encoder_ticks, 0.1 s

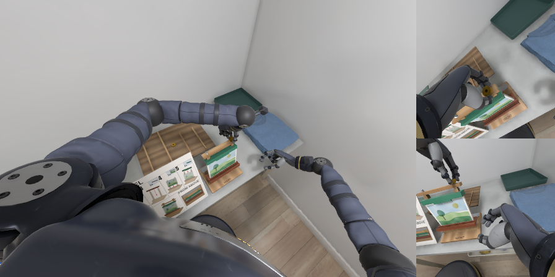R joints 28 33 -39 69 104 -60 -24, 499 -124 944, -44 62 -65, 82 58 0, 25, tips 16 27 124, 23 68 126, 7 67 125, -10 40 66, -22 39 60. L joints 66 22 -83 97 45 -101 120, 517 66 1040, -12 -19 -98, -65 -72 22, 23, tips 15 -28 124, 24 -65 125, 6 -67 125, -9 -41 65, -21 -39 59. Torso joints 886. Base. Head 22 55. Camera 117 26 1587, 53 22 -82, 38 -93 0
2363,2420,1599,2829,3234,1363,1774,25,16,27,124,23,68,126,7,67,125,-10,40,66,-22,39,60,2794,2298,1103,3155,2563,895,3419,23,15,-28,124,24,-65,125,6,-67,125,-9,-41,65,-21,-39,59,886,0,0,2048,2299,2673

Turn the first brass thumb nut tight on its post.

2363,2421,1598,2833,3233,1364,1777,25,16,27,124,23,68,126,7,67,125,-10,40,66,-21,39,60,2810,2274,1091,3122,2598,861,3485,19,15,-32,123,24,-64,125,6,-65,125,-9,-41,65,-21,-40,59,885,0,0,2048,2297,2674
